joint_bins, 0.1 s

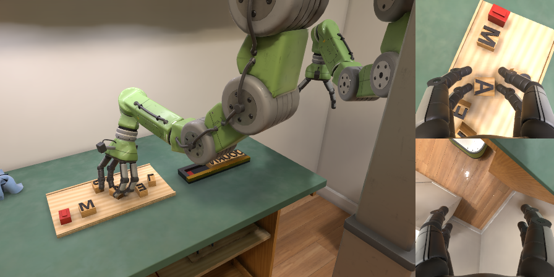R joints 31 -15 70 60 114 156 48, 433 -405 171, 0 0 -100, 82 57 0, 126, tips 18 -74 147, 18 74 147, -18 74 147, -18 -74 147. L joints 11 6 29 61 111 125 -37, 487 379 37, -15 39 -91, 93 36 0, 46, tips 18 31 147, 18 -31 147, -18 -32 147, -18 31 147. Torso joints 765. Base. Camera -263 550 552, 75 -50 -44, -55 -83 0

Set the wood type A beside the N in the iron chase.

128 128 128 128 128 128 128 255 128 128 128 128 128 128 128 128 128 128 128 128 128 128 128 128 128 128 128 92 128 126 128 128 130 128 128 130 128 128 126 128 128 128 128 128
